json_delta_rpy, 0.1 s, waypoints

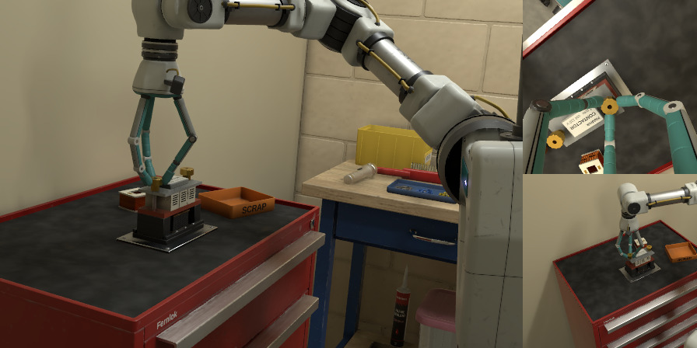R 577 -172 117, 0 0 -100, 97 24 0, 18, tips 0 -16 198, 14 9 199, -13 7 198. Base. Camera 154 866 392, 22 -95 -22, -97 -24 7

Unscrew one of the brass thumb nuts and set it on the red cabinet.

{"arm": {"position": {"x": -1.1, "y": 1.7, "z": -0.5}, "rotation": {"roll": 0.2, "pitch": 0.1, "yaw": 27.2}, "grip": 0.02, "thumb": {"thumb_x": 0.0, "thumb_y": 12.6, "thumb_z": -4.1}, "index": {"index_x": -13.8, "index_y": -15.6, "index_z": -7.0}, "middle": {"middle_x": 17.2, "middle_y": -8.6, "middle_z": -7.0}}, "base": {"forward": 0.8, "left": 0.2, "turn_left": 0.0}}
